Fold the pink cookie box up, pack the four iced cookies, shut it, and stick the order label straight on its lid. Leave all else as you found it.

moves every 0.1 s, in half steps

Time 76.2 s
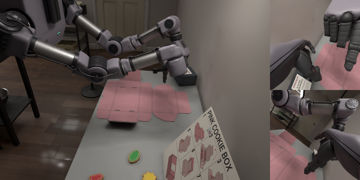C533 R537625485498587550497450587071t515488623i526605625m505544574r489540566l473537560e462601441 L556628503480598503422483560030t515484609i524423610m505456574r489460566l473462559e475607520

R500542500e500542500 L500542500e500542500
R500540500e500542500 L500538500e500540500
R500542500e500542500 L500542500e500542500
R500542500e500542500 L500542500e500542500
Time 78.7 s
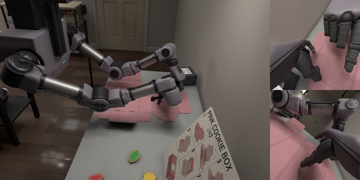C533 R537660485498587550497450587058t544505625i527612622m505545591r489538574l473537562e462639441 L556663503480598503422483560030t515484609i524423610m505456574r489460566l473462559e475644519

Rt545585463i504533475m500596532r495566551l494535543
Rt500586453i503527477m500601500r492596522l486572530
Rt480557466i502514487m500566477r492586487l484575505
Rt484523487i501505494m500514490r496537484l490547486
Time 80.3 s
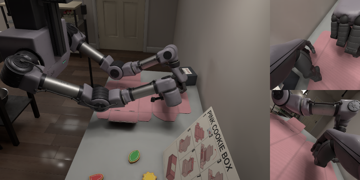C533 R537661485498587550497450587000t521544581i520547624m505544574r489540566l473538559e462639441 L560665502481598502416482551030t515484609i524423610m505456574r489460566l473462559e476643518

R502512501i500499500 L549520492504468495500
R502514501i500501501 L548518493505468491500
R502514501 L546518492506468490500
R500512500 L542518491505472491500
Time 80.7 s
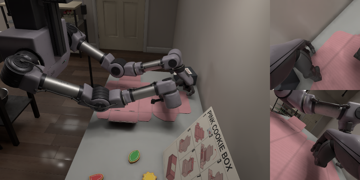C533 R537664486498587550497450587000t521544580i520547625m505544574r489540566l473538559e462638441 L570669501484599502406485531030t515484609i524423610m505456574r489460566l473462559e478637515

R500508500 L532514493505480491500
R502506501 L520508498504488493500
hold
L501500498
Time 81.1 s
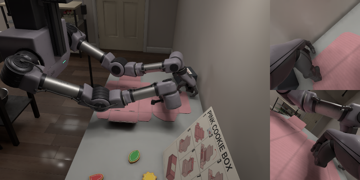C533 R538665486498587550497450587000t521544580i520547625m505544574r489540566l473537559e463638441 L575671500488599502403488521030t515484609i524423610m505456574r489460566l473462559e479635513

hold
R500500500500502500500
R500502513508506499500
R499502528517512499500
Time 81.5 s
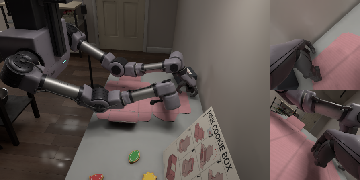C533 R538665487500585552499448585000t521544580i520547625m505544574r489540566l473537559e462640441 L575671500488599502403488521030t515484609i524423610m505456574r489460566l473462559e479635513

R500502531518512500500
R500502524516510500500
R502500513510506501500
hold
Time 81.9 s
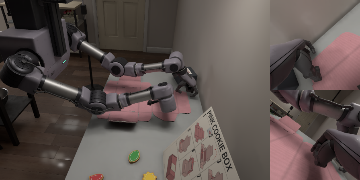C533 R538665492503579561505439579000t521544580i520547625m505544574r489540566l473537559e458645443 L575671500488599502403488521030t515484609i524423610m505456574r489460566l473462559e478635513

hold
R500510500 L499506504500492500500
R500518500 L499514507502482501500
R500522500 L499518507500480500500
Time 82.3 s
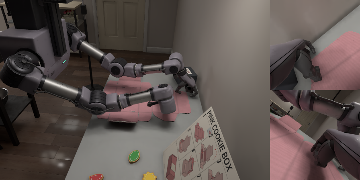C533 R538667492503579561505439579000t521544580i520547625m505544574r489540566l473537559e458645443 L574672501488599502402488515030t515484609i524423610m505456574r489460566l473462559e478636513

R498520499 L499516507500482500500
R495528496 L500510506500488500500
R495534493 L499502502
R497526495 L493502502
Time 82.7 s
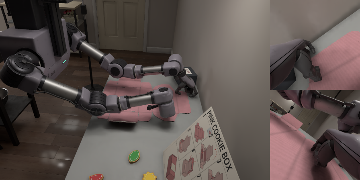C533 R538672491504579562504438578000t521544580i521551626m505544574r489540566l473537559e458645442 L574674501488599501401488506030t515484609i524423609m505456574r489460566l473462559e477637513

Ri500497499 L486502501
L482502503
L482502503
Ri499494498 L485502503
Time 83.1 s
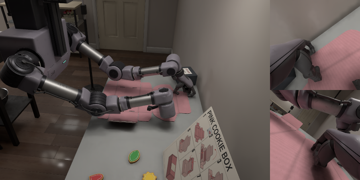C533 R538672491504578562504438578000t521544580i521552626m505544574r489540566l473537559e458646442 L572674502488599501401488506031t515484609i524421610m505456574r489460566l473462559e475641512

Ri499493498 L485504503
Ri499492497 L486504501i500503500
Ri499491497 Li499505500
Ri499491497 Li499507500
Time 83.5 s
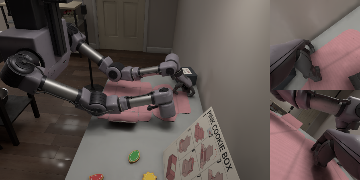C533 R538672491504578562504438578000t521544580i521551626m505544574r489540566l473537559e458646442 L571673502489599501401489506032t515484609i524418610m505456574r489460566l473462559e474642512

Ri499491497 Li499508499
Ri499490496 L492506501i499509499
Ri499489496 L489506501i499510499
Ri499488495 L486506501i499511498
L486508501i499513498
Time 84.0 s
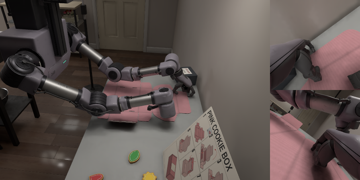C533 R538672491503578562504438578000t521544580i521551626m505544574r489540566l473537559e458646442 L570673502489599501401489506033t515484609i524417611m505456574r489460566l473462559e474643512

Ri499487495 Li499514497
R493522499497502500500i499488495 Li498516496
Ri499487495
Ri499487495 Li498517495
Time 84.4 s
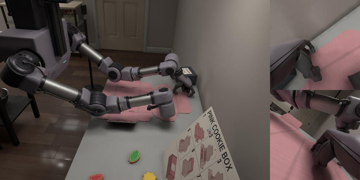C533 R538671492504578562505438578000t521544580i521549625m505544574r489540566l473537559e457646442 L570673502489599501401489506032t515484609i524418611m505456574r489460566l473462559e473643512

Ri499487494 Li498518495
R494522498i499488495 L487502500i498519494
Ri499486494 L484486500i498519494
L482472500i498520493
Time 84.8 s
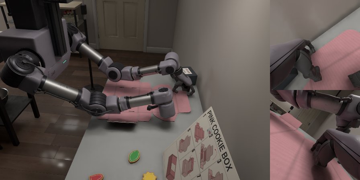C533 R538671492504578562505438578000t521544580i521549625m505544574r489540566l473537559e457646442 L570670502489599501401489506032t515484609i524419611m505456574r489460566l473462559e474642512

Ri499485493 L477468499i498520493
Ri499485493 L470470498i498520493
L460476500i498520493
L453486499
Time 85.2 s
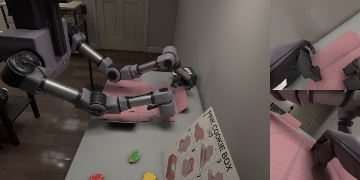C533 R538671492504578562505438578000t521544580i521549625m505544574r489540566l473537559e457646442 L566662502490600500401490506027t515484609i523427606m505456574r489460566l473462559e473643511

Ri499484493 L449496501
L448502503i499509499
Ri499483492 L449502504i500502503
L452506504i500498505
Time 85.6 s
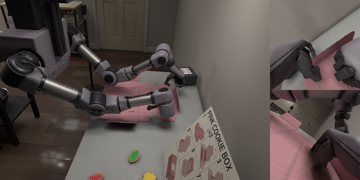C533 R538671492504578562505438578000t521544580i520548625m505544574r489540566l473537559e458646442 L557660503489599500401489506022t515484609i522438603m505456574r489460566l473462559e469648509

L456516505i500496505
L463522503i500494505
Ri499483492 L477518502i500491506
Li501488507
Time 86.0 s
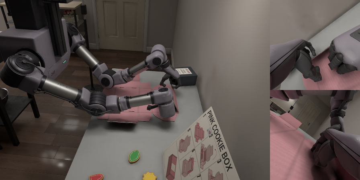C533 R538671492504578562505438578000t521544580i521548625m505544574r489540566l473537559e458646442 L551662503489599500401489506025t515484608i523432608m505456574r489460566l473462559e464652507

Ri499483492 Li501486505
L496504499i501490502
Ri499482491 Li500493501
Li500498500
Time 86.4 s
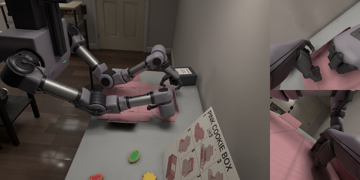C533 R538671492504578562505438578000t521544580i520548625m505544574r489540566l473537559e458646442 L551662503488599501401488506031t515484608i524420611m505456574r489460566l473462559e464652507

L496498499i500500499
L496488499i500503499
L496474499i499504499
Ri499482491 L497464497i499506499
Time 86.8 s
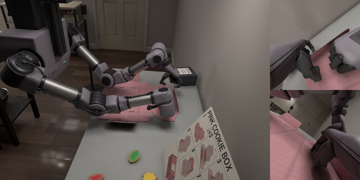C533 R538671492504578562505438578000t521544580i520548625m505544574r489540566l473537559e458646442 L551658503488599501401488506031t515484608i524420610m505456574r489460566l473462559e465651507

L498462499i499506499
L497464500
R495518496497500500500 L497474500i500501500
R498508499i499481491 L497488497i500499500
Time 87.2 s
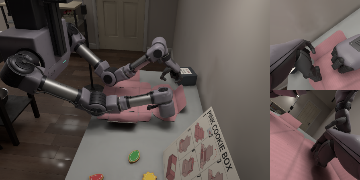C533 R538671492504578562505437578000t521544580i520547625m505544574r489540566l473537559e458646442 L551651503488599501401488506029t515484608i524425610m505456574r489460566l473462559e468647506

R501498498500500500500 L497498497
R500496497 Li500499500
R500488497i499489494 Li500499500
R499472502i499491495
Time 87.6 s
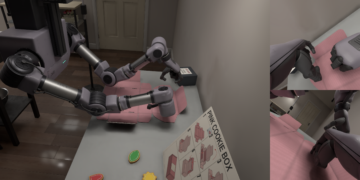C533 R538669492504578562505437578000t521543581i520538620m505544574r489540566l473537559e458646442 L551651503488599501401488506030t515484608i524423610m505456574r489460566l473462559e468647506

R499466502i500499500
Ri501506503
Ri501507503
hold
Ri500502501 L500500500
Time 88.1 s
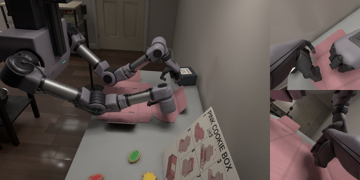C533 R538665492504578562505438578000t521544580i520544623m505544574r489540566l473537559e458646443 L551651503488599501401488506030t515484608i524423610m505456574r489460566l473462559e468647506

hold
hold
R500500500i500502501
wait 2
R500498500 L498498499
